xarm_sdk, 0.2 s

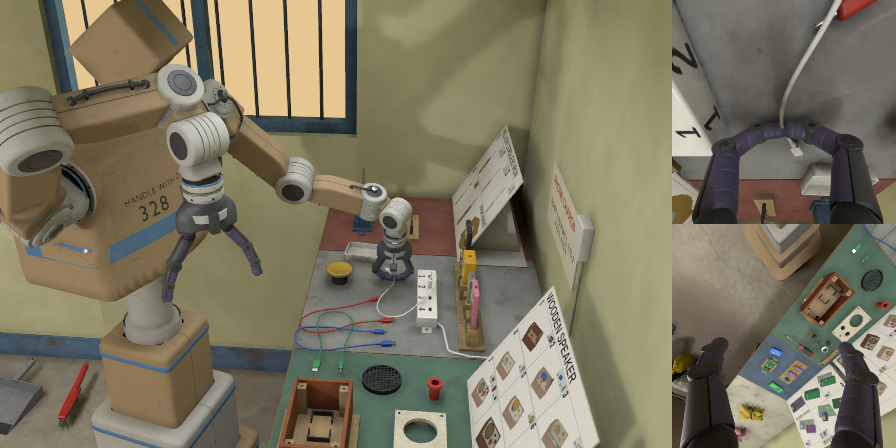R 342 -260 1251, 0 0 -100, 64 77 0, 126, tips 0 -74 146, 0 74 147. L 417 506 800, -6 21 -97, -96 -30 0, 0, tips 0 7 129, 0 -4 130. Base. Camera 858 -1056 1854, -32 82 -48, 93 36 -1
right.set_servo_cartesian([342.1, -259.5, 1251.2, 180.0, 0.0, 140.0])
right.set_gripper_position(850)
right.move_thumb(0.0, -74.4, 146.1)
right.move_index(0.0, 73.7, 146.7)
left.set_servo_cartesian([417.2, 505.7, 800.4, -179.9, 12.9, -72.8])
left.set_gripper_position(0)
left.move_thumb(0.0, 6.5, 129.2)
left.move_index(0.0, -4.4, 129.6)
base.move(0.0, 0.0, 0.0)

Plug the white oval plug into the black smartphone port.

right.set_servo_cartesian([342.1, -259.5, 1251.1, 180.0, 0.0, 140.0])
right.move_index(0.0, 73.6, 146.8)
left.move_thumb(0.0, 14.5, 129.3)
left.move_index(0.0, -12.4, 129.5)
base.move(0.1, 0.0, 0.0)
